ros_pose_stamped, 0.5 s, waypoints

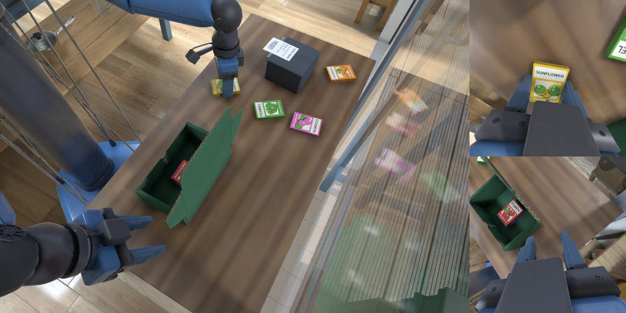R 512 -183 144, 30 52 -80, 85 -53 -3, 46. L 399 290 14, 0 0 -100, 63 -77 0, 55. Base. Camera 692 -229 668, -21 43 -88, 88 48 3
right_pose: {position: {x: 0.5118, y: -0.1830, z: 0.1440}, orientation: {x: -0.833, y: -0.454, z: -0.268, w: 0.165}}
right_gripper: {position: 0.0462}
left_pose: {position: {x: 0.3994, y: 0.2901, z: 0.0142}, orientation: {x: 0.942, y: 0.337, z: 0.000, w: 0.002}}
left_gripper: {position: 0.0548}
base: {forward: 0.0000, left: 0.0000, turn_left: 0.000}

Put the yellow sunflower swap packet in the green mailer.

right_pose: {position: {x: 0.5118, y: -0.1829, z: 0.1440}, orientation: {x: -0.833, y: -0.454, z: -0.268, w: 0.165}}
left_pose: {position: {x: 0.4248, y: 0.2287, z: 0.0851}, orientation: {x: 0.983, y: 0.184, z: 0.001, w: 0.002}}
left_gripper: {position: 0.0528}
base: {forward: -0.0001, left: 0.0001, turn_left: 0.000}
